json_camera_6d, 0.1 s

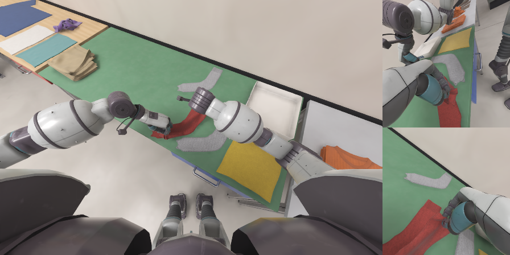R 71 -103 748, 0 45 89, 43 -80 41, 0, tips 22 50 151, 30 69 154, 6 66 152. L -147 23 683, 1 46 89, -99 10 -4, 0, tips 21 -58 149, 28 -69 154, 6 -63 151. Base. Head 0 63. Camera 1514, 0 -46 -89
{"right": {"position": [0.071, -0.103, 0.748], "rotation": [-0.902, -0.386, 0.194, 0.432, -0.805, 0.408], "gripper": 0.000, "thumb": [0.022, 0.050, 0.151], "index": [0.030, 0.069, 0.154], "middle": [0.006, 0.066, 0.152]}, "left": {"position": [-0.147, 0.023, 0.683], "rotation": [0.108, 0.883, -0.456, -0.994, 0.098, -0.045], "gripper": 0.000, "thumb": [0.021, -0.058, 0.149], "index": [0.028, -0.069, 0.154], "middle": [0.006, -0.063, 0.151]}, "base": [0.000, 0.000, 0.000], "head": [0.001, 1.099]}

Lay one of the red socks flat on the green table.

{"right": {"position": [0.067, -0.111, 0.766], "rotation": [-0.902, -0.386, 0.192, 0.431, -0.805, 0.407], "gripper": 0.000, "thumb": [0.026, 0.078, 0.138], "index": [0.029, 0.048, 0.145], "middle": [0.007, 0.059, 0.150]}, "left": {"position": [-0.153, 0.020, 0.700], "rotation": [0.108, 0.883, -0.456, -0.994, 0.099, -0.044], "gripper": 0.000, "thumb": [0.025, -0.078, 0.139], "index": [0.029, -0.049, 0.145], "middle": [0.007, -0.060, 0.149]}, "base": [0.000, 0.000, 0.000], "head": [0.001, 1.099]}
